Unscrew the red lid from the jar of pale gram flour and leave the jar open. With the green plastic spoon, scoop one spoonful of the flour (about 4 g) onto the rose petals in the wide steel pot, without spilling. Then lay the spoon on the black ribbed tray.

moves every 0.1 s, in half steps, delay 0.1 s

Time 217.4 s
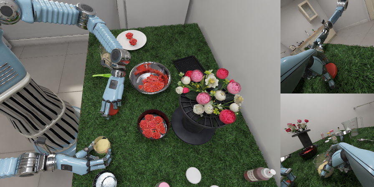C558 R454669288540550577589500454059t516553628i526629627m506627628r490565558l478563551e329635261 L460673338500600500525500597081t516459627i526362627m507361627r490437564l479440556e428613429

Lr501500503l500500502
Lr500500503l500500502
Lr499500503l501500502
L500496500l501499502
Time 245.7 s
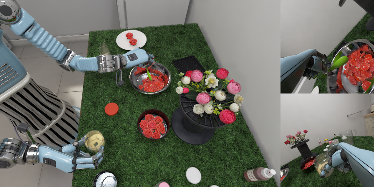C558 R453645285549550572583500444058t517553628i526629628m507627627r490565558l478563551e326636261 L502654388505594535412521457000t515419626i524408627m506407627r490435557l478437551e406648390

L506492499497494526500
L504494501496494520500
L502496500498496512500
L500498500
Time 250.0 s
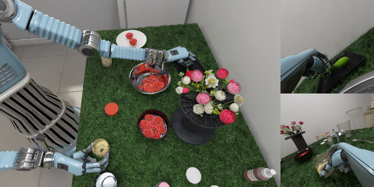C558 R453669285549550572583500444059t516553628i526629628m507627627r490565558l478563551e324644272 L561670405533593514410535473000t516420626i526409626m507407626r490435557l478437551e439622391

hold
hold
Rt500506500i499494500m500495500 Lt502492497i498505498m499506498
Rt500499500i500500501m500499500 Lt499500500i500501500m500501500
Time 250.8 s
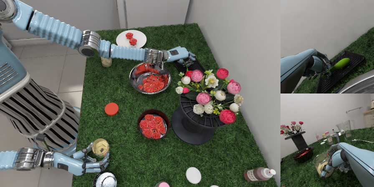C558 R453669285549550572583500444064t516550628i526632628m507630628r490565558l478563551e324644272 L561670405533593514410535473001t516423627i526407627m507405627r490435557l478437551e438622391

Rt500489499i500507499m500509499r500499505l501499505 Lt500511500i500484500m500485500r500501506l501501505
Ri500501499r500498509l502499507 Lr500502506l502501507
Rl502500505 Lr500499508l502500505
Rr500501504l502499504 Lt501500498l501501504
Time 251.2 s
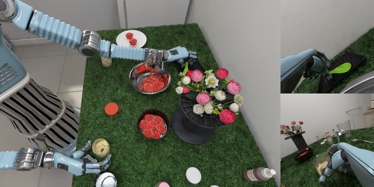C558 R453669285549550572583500444089t516536627i526642627m507642627r490564564l478561558e324644272 L561670405533593514410535473031t516434628i526387627m507387627r491437564l479439558e438622391

Rr500500503l501500502 Lt500505498i500500501r500500505l501500502
Lt501499498l501500501
Rl501500501
Rr500500502
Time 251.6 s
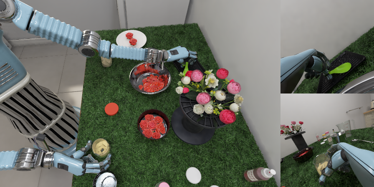C558 R453669285549550572583500444089t516536627i526641627m507642627r490563570l479561562e324644272 L561670405533593514410535473033t516437627i526387628m507387627r491437571l479439562e438622391

Rr500500501 Lt500501500
hold
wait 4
R498496498 L500494500
R493488493 L500486500
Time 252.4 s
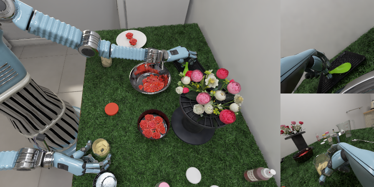C558 R453669285549550572583500444089t516536627i526641627m507642627r491563571l479560563e324644272 L561670405533593514410535473031t516435627i526387628m507387627r491437571l480439563e438622391

R489476486 L498472500
R485466481 L496458499
R486454479 L490448498
R489444484 L478440496e475528515
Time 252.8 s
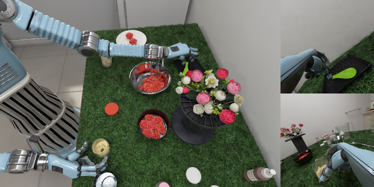C558 R451663282549550572583500444089t516536627i526641627m507642627r491563571l479560563e322643269 L560663405533593514410535473031t516435627i526387628m507387627r491437571l480439563e437624393

R492434488 L469432492e471530515
R492426488498500502500 L463426493e474524519
R492420488495500503500m500499500 L463422493e480518520
R492414488493500505500 L461422492e484514507
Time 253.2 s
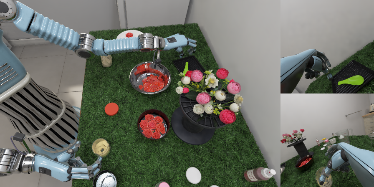C558 R449648279548551571583500443089t516536627i526641627m507642627r491563571l479560563e320640265 L553647403533593514410536473031t516435627i526387628m507387627r491437571l480439563e431630397

R492420490493498505500 L465430491e491512486
R494434491493498505500 L473442495e497508475
R497458493495500503500 L482464499e500504480
R498482498 L494484501e502502488
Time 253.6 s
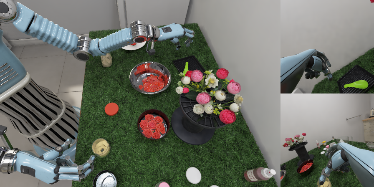C558 R447632276546557568583500444089t516536627i526641627m507641627r491563571l479560563e323634258 L546633402533593514410536474031t516435627i526387628m507387627r491437571l480439563e428633395

Le503500496
R500500500
hold
hold
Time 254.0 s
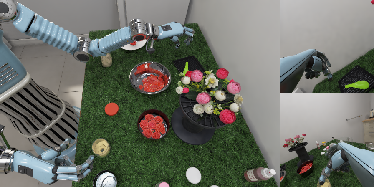C558 R447631276546557568583500444089t516536627i526641627m507641627r491563571l479560563e324633257 L546632402533593514410535473031t516435627i526387628m507387627r491437571l480439563e428634394

hold
hold
hold
hold
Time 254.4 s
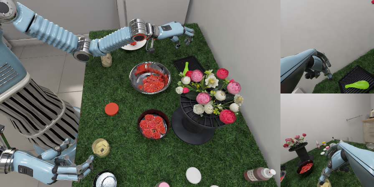C558 R447631276546557568583500444089t516536627i526641627m507641627r491563571l479560563e324633257 L546632402533593514410535473031t516435627i526387628m507387627r491437571l480439563e428634394

hold
hold
hold
hold
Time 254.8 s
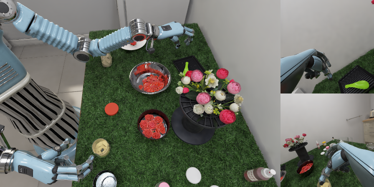C558 R447631276546557568583500444089t516536627i526641627m507641627r491563571l479560563e324633257 L546632402533593514410535473031t516435627i526387628m507387627r491437571l480439563e428633394

hold
hold
hold
hold
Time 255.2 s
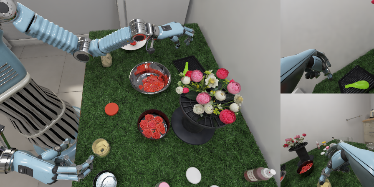C558 R447631276546557568583500444089t516536627i526641627m507641627r491563571l479560563e324633257 L546632402533593514410535473031t516435627i526387628m507387627r491437571l480439563e428634394

done
